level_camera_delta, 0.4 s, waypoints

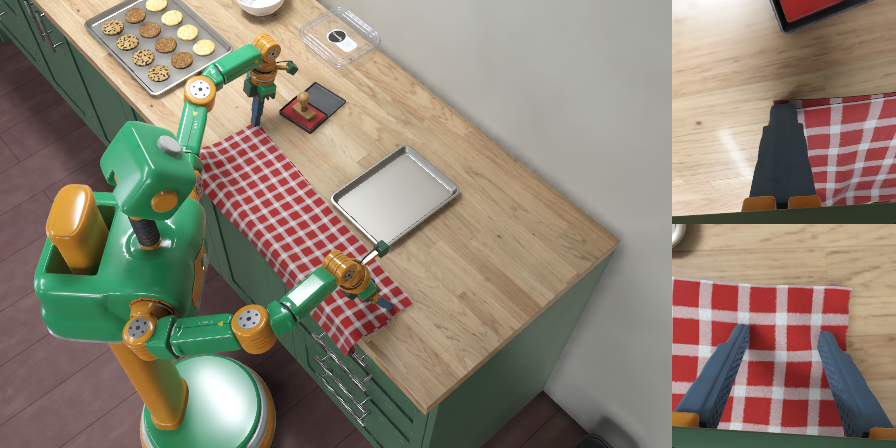R 62 1511 829, 37 90 24, 54 0 -84, 60. L -240 1514 1338, -21 97 -15, 56 0 -83, 0. Camera 2439, -2 83 56, 100 2 0

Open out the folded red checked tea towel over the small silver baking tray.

R504503497500500500501 L500504501499500502501
